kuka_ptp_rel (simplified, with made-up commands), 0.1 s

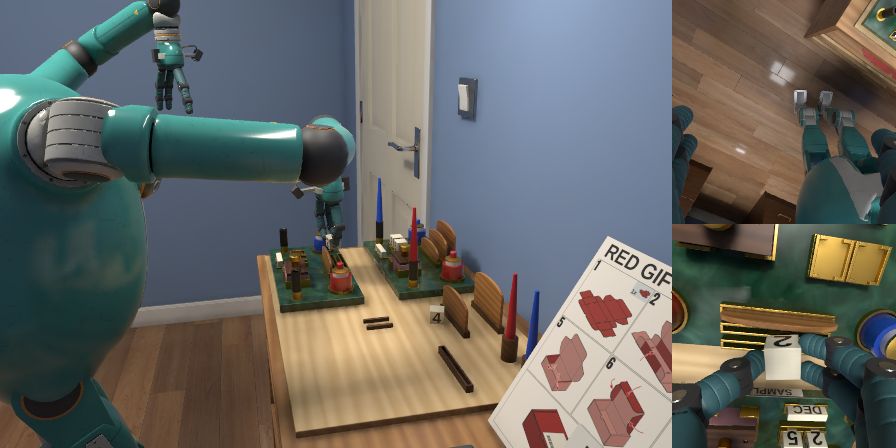R joints 79 47 -66 88 80 -84 -16, 523 -139 109, 9 5 -99, 30 95 7, 21, tips 0 -20 145, 12 18 146, -12 18 147. L joints 97 78 -50 111 -63 112 -27, 358 254 383, 0 -1 -100, 0 -100 1, 126, tips 0 75 145, 12 -74 147, -12 -74 147. Torso joints 485. Base. Camera -181 -1047 507, 59 75 -31, 78 -62 -3

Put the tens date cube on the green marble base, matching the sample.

R: PTP_REL {A1 0.00, A2 -2.31, A3 -0.47, A4 1.93, A5 -2.67, A6 0.29, A7 6.48}
R: GRIP(6.4)
